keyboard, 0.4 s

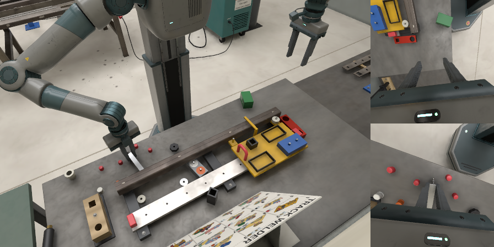R -274 818 537, 1 100 0, 78 -1 63, 20. L 441 577 844, 0 100 0, -48 0 88, 69. Base. Camera 835, -4 76 65, 100 5 0

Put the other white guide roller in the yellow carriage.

R> r28 x20
